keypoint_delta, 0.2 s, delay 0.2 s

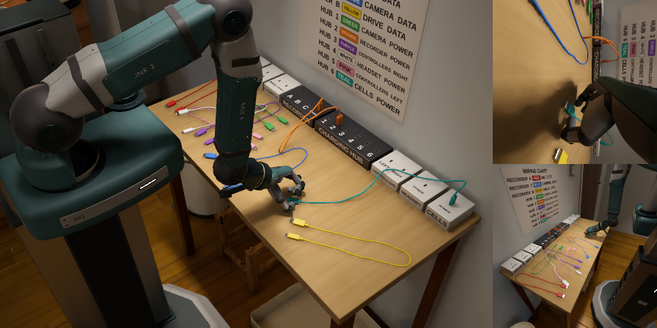R 85 892 810, 56 78 -28, 45 0 89, 15, tips 17 26 107, 17 68 108, 6 43 74. Base. Camera 897, -3 68 73, 100 5 0

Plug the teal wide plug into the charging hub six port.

R499507500503500505499500497t500500500i500500500m500500500 B500500500
